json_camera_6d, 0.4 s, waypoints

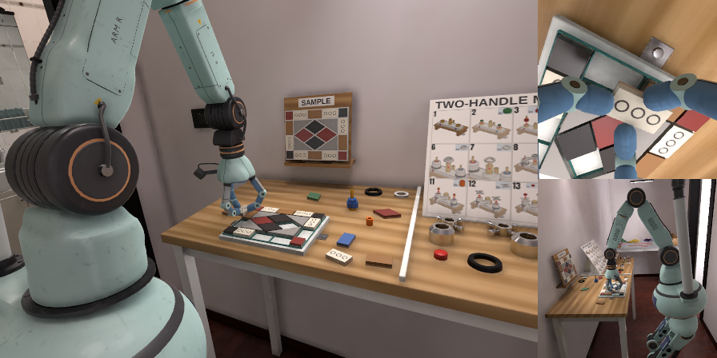R -70 84 764, 12 94 32, 49 -33 80, 26, tips 0 -20 131, 20 10 133, -20 9 133. Base. Camera 348, -11 -95 -30
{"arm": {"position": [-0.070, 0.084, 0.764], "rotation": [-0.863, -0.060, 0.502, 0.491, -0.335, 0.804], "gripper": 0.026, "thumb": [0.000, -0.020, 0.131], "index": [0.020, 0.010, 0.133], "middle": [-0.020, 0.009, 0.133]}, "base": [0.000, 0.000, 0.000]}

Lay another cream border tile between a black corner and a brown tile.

{"arm": {"position": [-0.081, 0.101, 0.749], "rotation": [-0.864, -0.062, 0.500, 0.491, -0.327, 0.807], "gripper": 0.012, "thumb": [0.000, -0.017, 0.130], "index": [0.012, 0.007, 0.129], "middle": [-0.011, 0.008, 0.129]}, "base": [0.000, 0.000, 0.000]}
